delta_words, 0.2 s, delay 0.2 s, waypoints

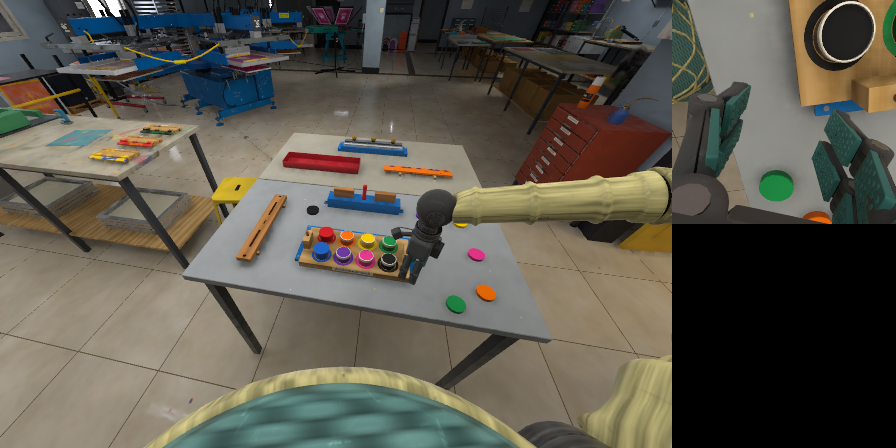R 228 571 413, -1 100 0, 58 0 81, 66. Base. Head -4 43. Camera 680, 0 69 73, 100 0 0

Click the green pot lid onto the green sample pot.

R right 40 down 6 near 17 ccw 7 open 10 B500500499 E500500
